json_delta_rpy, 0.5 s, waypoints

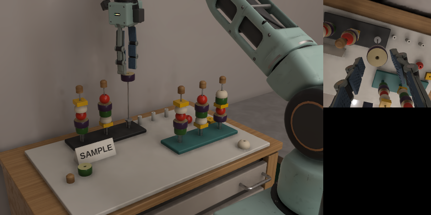R 693 1 234, 1 0 -100, 55 -83 1, 53. Base. Camera -242 476 517, 78 -50 -37, -54 -84 0

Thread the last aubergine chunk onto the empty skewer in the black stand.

{"arm": {"position": {"x": -0.2, "y": -0.3, "z": 0.2}, "rotation": {"roll": -0.1, "pitch": 0.2, "yaw": 0.0}, "grip": 0.14}, "base": {"forward": -0.2, "left": -0.2, "turn_left": 0.0}}
